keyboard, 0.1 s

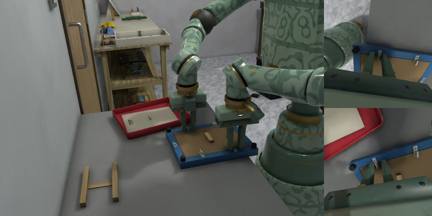R 59 468 824, 1 100 0, 99 -1 14, 20. L 185 467 704, 0 100 0, -99 0 -13, 20. Base. Camera 506, -3 43 90, 100 6 0

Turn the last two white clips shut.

R> r2 L> r3
